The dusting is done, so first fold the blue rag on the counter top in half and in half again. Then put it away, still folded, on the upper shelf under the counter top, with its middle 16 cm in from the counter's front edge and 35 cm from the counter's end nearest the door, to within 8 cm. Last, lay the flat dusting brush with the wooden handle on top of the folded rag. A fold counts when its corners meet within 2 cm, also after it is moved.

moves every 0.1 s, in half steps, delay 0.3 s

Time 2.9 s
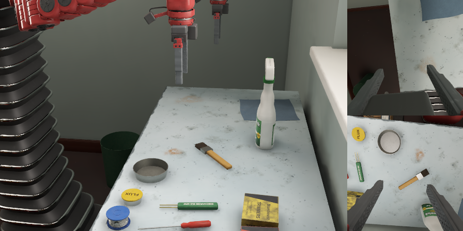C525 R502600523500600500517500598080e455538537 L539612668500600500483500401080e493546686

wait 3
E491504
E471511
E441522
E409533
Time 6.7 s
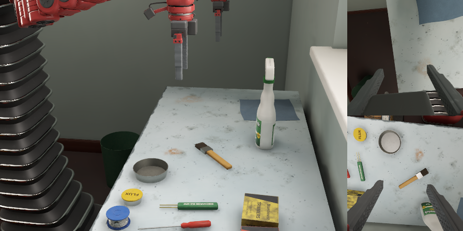C525 R501597523500600500517500598080e455535537 L541610665502600498483498402080e494545685

R496496503e505496503 L554530414478492479500e512566451
Re509498503 L554538412480488477500e505576448
L548552413482486479500e499588437
L541564420484484478500e489600435
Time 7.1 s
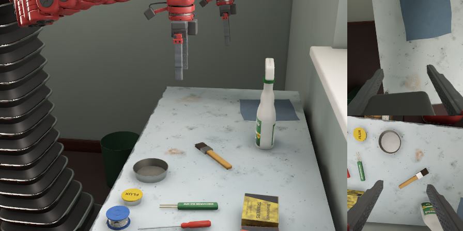C525 R502597523500600500517500598080e455535537 L550613652511599488485489402080e496552679

L535576431488482478500e482612432
L523586443494482479500e470614432
L515588455500482476500e458616432
L504588467506484475500e450612435
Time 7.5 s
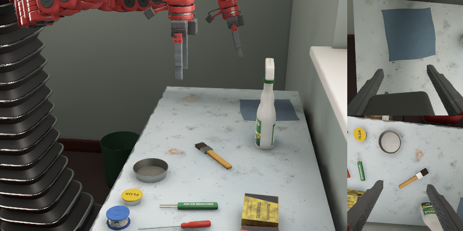C525 R502597523500600500517500598080e455535537 L559622636524594478491479403080e497566668

L494582479510486474500e439610441
Re506498499 L487572486513490471500e437602452
Re506498499 L485558493517492469500e430596459
L479546494519496466500
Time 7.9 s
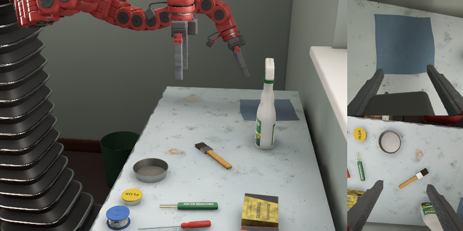C525 R502597523500600500517500598080e455535537 L563638626538590480499478402080e490587656

L481522493519500466500
L479512494517502471500
L481508493514504475500
R496498501e504498501 L484500491512506478500e450544470
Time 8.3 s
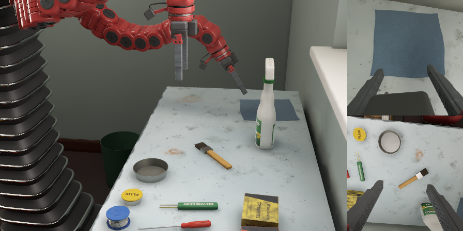C525 R502598523500600500517500599080e455536538 L560650624553584489501487401080e479604651

Re504496499 L487498494509506482500e459536473
L491490495506504487500e468522477
L492496499503502491500e482514491
hold
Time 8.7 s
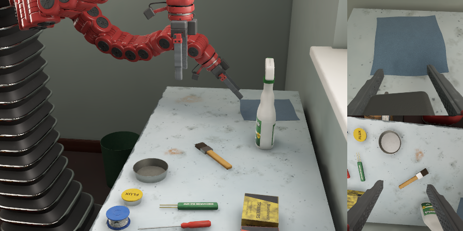C525 R501597523500600500517500598080e455536538 L557653623566575496497497400080e469613650

R499496504 L498498502
hold
hold
hold
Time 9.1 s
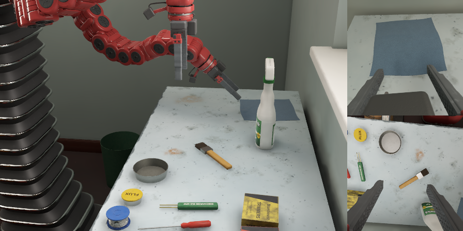C525 R501597523500600500517500598080e455535537 L556652621571571496495500400080e465616647

R496498503
hold
L496496503
hold
